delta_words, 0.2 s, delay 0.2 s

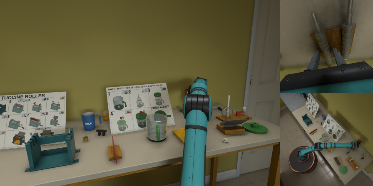R 410 440 1302, -13 94 32, -92 0 -38, 43. Base. Camera 472, -1 23 97, 100 3 0

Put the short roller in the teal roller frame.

R left 1 down 4 away 1
